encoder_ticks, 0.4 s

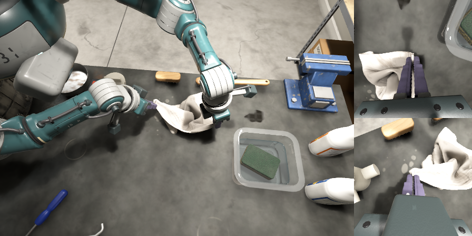R joints 65 -13 -92 72 76 -58 -22, 236 205 855, -12 48 -87, 97 26 0, 3. L joints 56 43 -56 73 54 -91 -90, 414 323 853, 7 16 -98, 93 -38 1, 4. Torso joints 558. Camera 539 72 1411, -35 27 -90, 63 78 -1
2786,1905,1001,2871,2911,1384,1797,3,2686,2542,1410,2881,2667,1014,1024,4,558

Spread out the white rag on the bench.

2867,1904,1085,3022,2939,1295,1944,1,2726,2703,1488,3066,2787,879,995,0,558
